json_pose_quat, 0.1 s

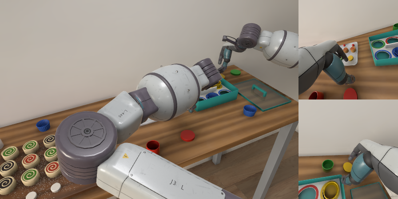R 901 -308 111, 17 19 -97, 82 -57 3, 44, tips 22 14 153, 21 101 154, 9 54 93. L 718 70 106, 7 -13 -99, -96 -27 -4, 39, tips 21 -17 154, 22 -99 155, 9 -54 93. Camera 103 528 676, 73 -36 -58, -47 -88 -5
{"right": {"position": [0.901, -0.308, 0.111], "rotation": [0.045, -0.879, -0.461, -0.118], "gripper": 0.044, "thumb": [0.022, 0.014, 0.153], "index": [0.021, 0.101, 0.154], "middle": [0.009, 0.054, 0.093]}, "left": {"position": [0.718, 0.070, 0.106], "rotation": [0.029, 0.793, -0.605, 0.068], "gripper": 0.039, "thumb": [0.021, -0.017, 0.154], "index": [0.022, -0.099, 0.155], "middle": [0.009, -0.054, 0.093]}}

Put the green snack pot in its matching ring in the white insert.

{"right": {"position": [0.941, -0.263, 0.101], "rotation": [0.056, -0.913, -0.373, -0.154], "gripper": 0.043, "index": [0.021, 0.102, 0.154], "middle": [0.009, 0.055, 0.093]}, "left": {"position": [0.691, 0.134, 0.106], "rotation": [0.022, 0.764, -0.643, 0.041], "middle": [0.009, -0.054, 0.092]}}
